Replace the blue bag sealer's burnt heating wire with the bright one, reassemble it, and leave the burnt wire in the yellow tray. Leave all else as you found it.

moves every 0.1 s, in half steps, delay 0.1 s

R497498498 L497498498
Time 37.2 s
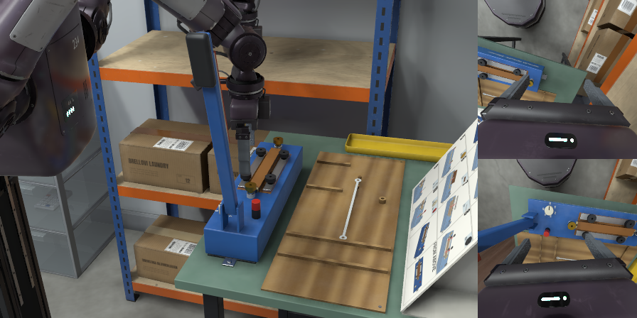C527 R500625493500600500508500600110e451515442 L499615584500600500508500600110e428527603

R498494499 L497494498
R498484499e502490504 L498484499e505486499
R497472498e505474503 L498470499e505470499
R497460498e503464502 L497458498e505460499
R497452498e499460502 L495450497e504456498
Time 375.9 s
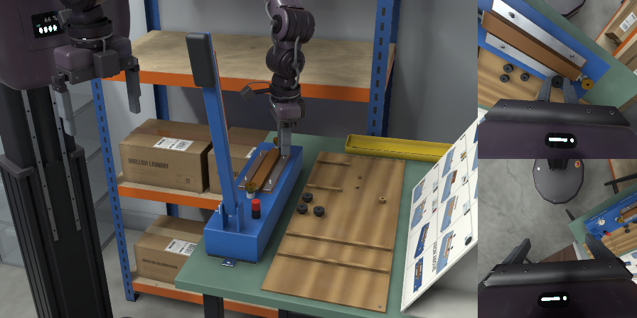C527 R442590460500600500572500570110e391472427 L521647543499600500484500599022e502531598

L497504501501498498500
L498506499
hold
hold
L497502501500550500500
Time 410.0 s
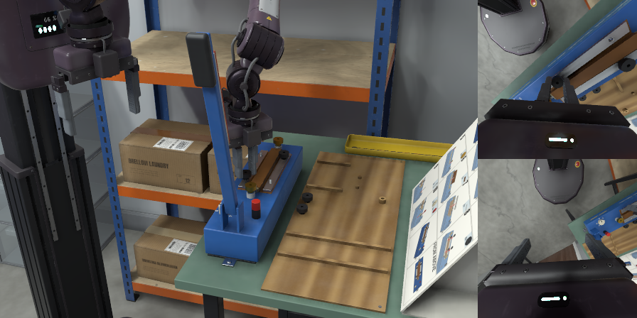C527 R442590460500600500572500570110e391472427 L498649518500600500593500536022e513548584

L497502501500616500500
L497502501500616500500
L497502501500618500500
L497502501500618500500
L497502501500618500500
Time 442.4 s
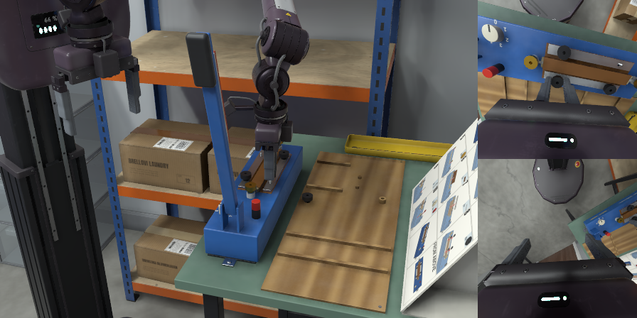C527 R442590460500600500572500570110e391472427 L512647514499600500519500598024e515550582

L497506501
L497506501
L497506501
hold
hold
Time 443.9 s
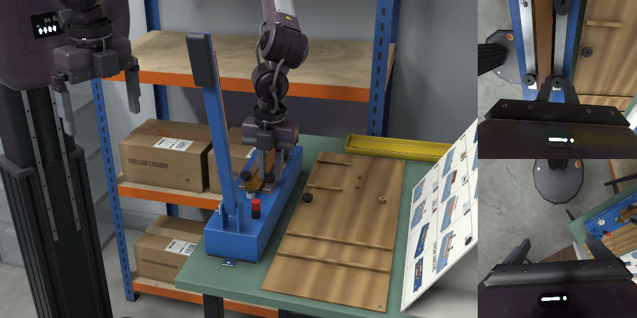C527 R442590460500600500572500570110e391472427 L512649514500600500590500457024e515550581

L498500499500616500500
L498500499500616500500
L498500499500616500500
L498500499500616500500
L498500499500616500500
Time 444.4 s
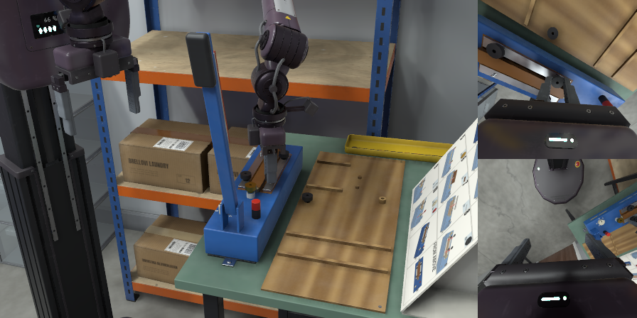C527 R442590461500600500572500570110e391472427 L512649514500600500500500400024e515549582

L498500499500616500500
L498500499500616500500
L498500499500616500500
L498500499500616500500
L498502499500616500500e504498493
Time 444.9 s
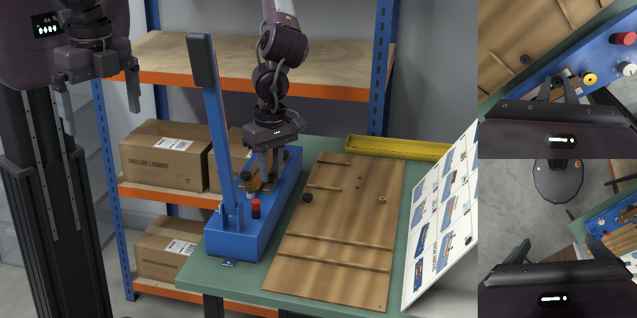C527 R442590461500600500572500570110e391472427 L512649514500600500410500457024e515549582

L498500499500616500500
L498500499500616500500
L498500499500618500500
L498502499500612500510
L498502499500594500509
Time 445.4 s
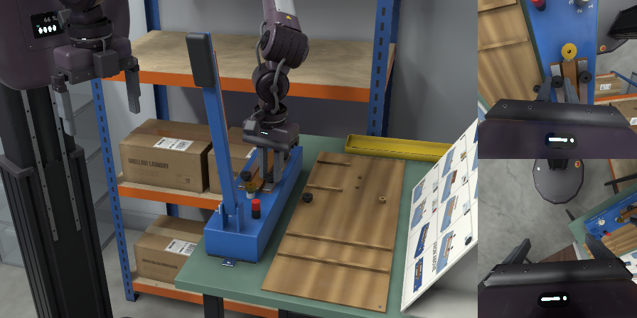C527 R442590460500600500572500570110e391472427 L512649514500600500422500562024e516548581

L498500499500564500500
L498500499500510500500
L497500501500458500500
L496500500500418500500
L496498500501394498500
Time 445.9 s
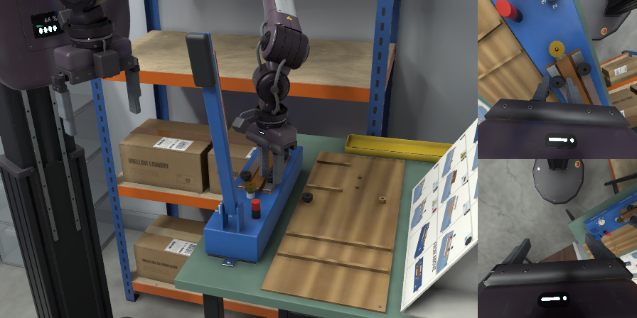C527 R442590460500600500572500570110e391472427 L512649514499600500431499572033e516549581

L497498501501386498500
L497498501498384499500
L497498501498382499500e501494498
L497498501500384500500
L498498499500384500500
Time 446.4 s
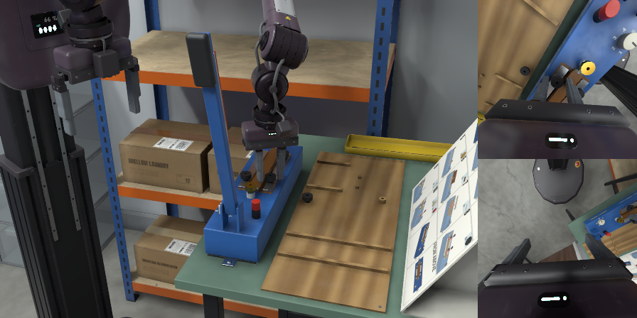C527 R442590461500600500572500570110e391472427 L512649514500600500405500470033e515548581

L497498501500384500500
L497498501500384500500
L497498501500384500500
L498498499501384498500
L498498499501384498500
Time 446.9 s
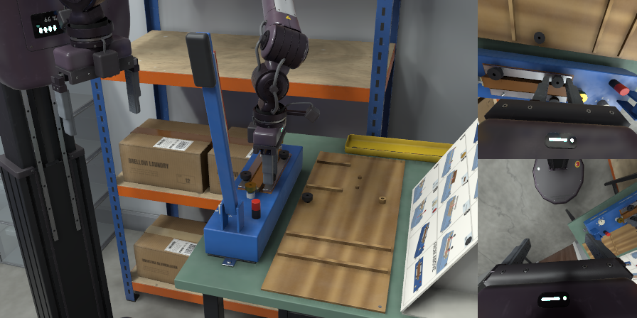C527 R442590460500600500572500570110e391472427 L512649514500600500486500401033e515549582

L497498501500384500500
L497498501500384500500
L497498501500384500500
L497498501500384500500
L497498501500384500500
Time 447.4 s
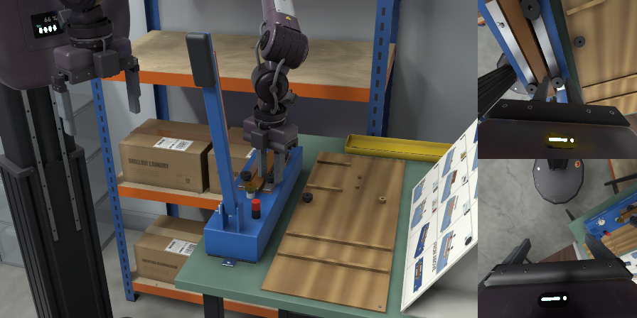C527 R442590460500600500572500570110e391472427 L512649514500600500583500444033e515550582

L496498500500384500500
L498498499500384500500e503498499
L497500501500384500500
L498498499500384500500
L497498501500386500480
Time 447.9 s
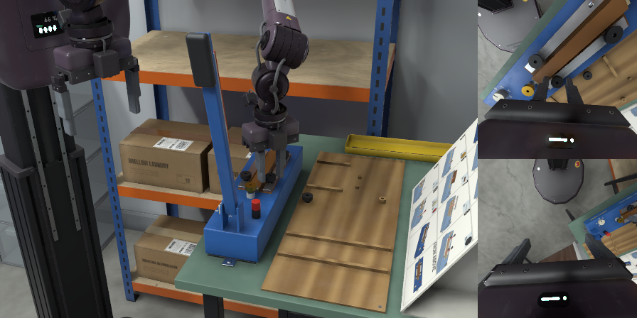C527 R442590460500600500572500570110e391472427 L512649514500600500586500551033e515550582

L497498501500384500500
L497498501500392500500
L497498501500434500500
hold
hold
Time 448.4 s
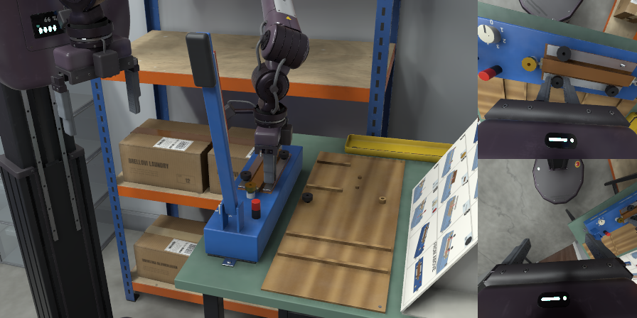C527 R442590460500600500572500570110e391472427 L512649514500600500519500598024e514550582

L498498499500500500500
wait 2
L497498501500550500500
L497498501500600500500
L497498501500614500500
L498498499500616500500
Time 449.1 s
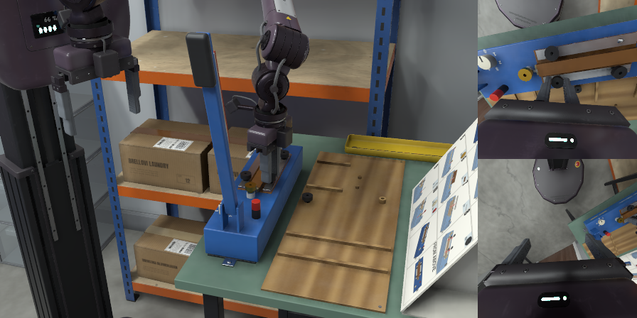C527 R442590460500600500572500570110e391472427 L512649514500600500563500578024e515551582

L498498499500616500500
L498498499500616500500
L498498499500616500500e505492499
L498498499500616500500
L498498499500616500500
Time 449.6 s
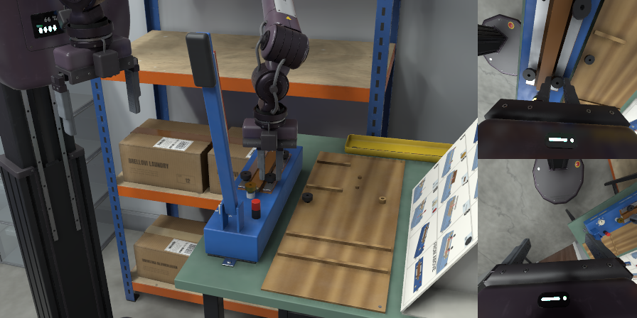C527 R442590461500600500572500570110e391472427 L512649514500600501597500478024e515550581

L497498501499616502500
L496498500499616502500
L496498500500616500500
L496498500500616500500
L496498500500618500500
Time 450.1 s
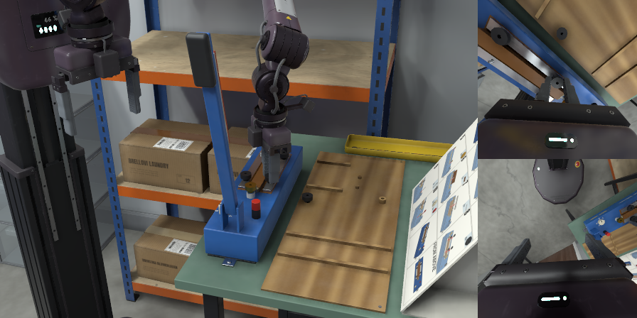C527 R442590460500600500572500570110e391472427 L512649514500600500522500403024e515549581

L496498500500616500500
L497498501500616500500
L497498501500616500500
L497498501500616500500
L497498501500616500500
